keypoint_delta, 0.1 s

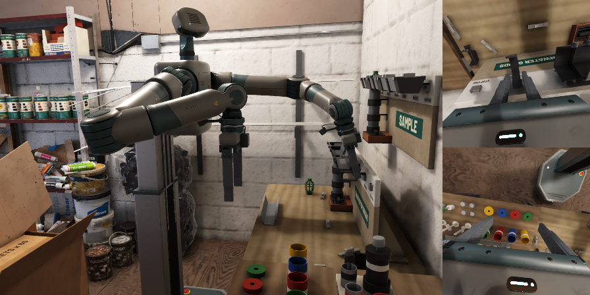R 26 298 956, 0 100 0, 22 0 98, 128. L 516 369 1331, 25 97 -5, 23 0 97, 34. Base. Camera 640, -1 18 98, 100 3 0

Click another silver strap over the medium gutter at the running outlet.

R502501499498499501498499501 L494471501500500501500500501 B500500500
